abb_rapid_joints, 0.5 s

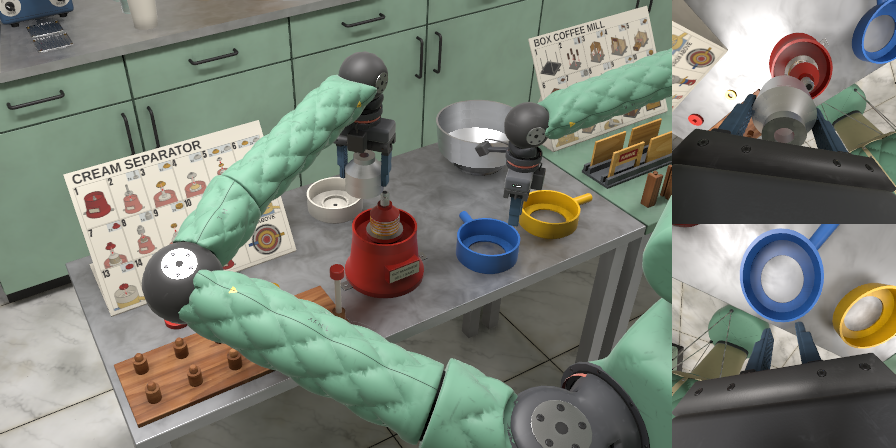R joints 128 44 -120 126 -69 74 30, 599 -150 132, 0 0 -100, 66 -75 0, 32. L joints 105 41 -83 105 -75 102 15, 724 137 257, 1 0 -100, -78 -63 0, 75. Torso joints 462. Base. Camera -319 736 1046, 71 -36 -60, -48 -88 -3
T_ROB_R: MoveAbsJ [128.4,44.3,-120.2,126.0,-69.2,73.7,30.5], vmax, fine, tool0;
T_ROB_R: g_MoveTo 31.7;
T_ROB_L: MoveAbsJ [105.5,40.9,-83.4,105.1,-74.8,102.3,15.4], vmax, fine, tool0;
T_ROB_L: g_MoveTo 74.5;
Set_torso [461.8];
Set_base [0.0,0.0,0.0];

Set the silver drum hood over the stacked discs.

T_ROB_L: MoveAbsJ [105.3,38.0,-84.2,106.3,-74.6,100.3,19.2], vmax, fine, tool0;
T_ROB_L: g_MoveTo 64.5;
